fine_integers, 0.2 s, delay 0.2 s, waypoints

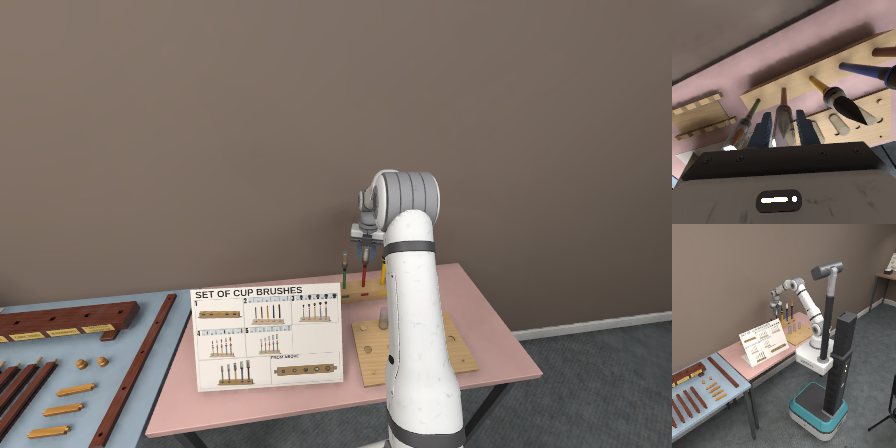R 667 -124 210, -2 1 -100, -38 -92 0, 35. Base. Camera 10 131 819, 81 -18 -56, -22 -98 0
66717,-12375,20988,-30752,6137,265,3456,0,0,0

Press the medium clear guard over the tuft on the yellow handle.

61476,-12330,21927,-30698,6129,95,4456,-67,-2,1
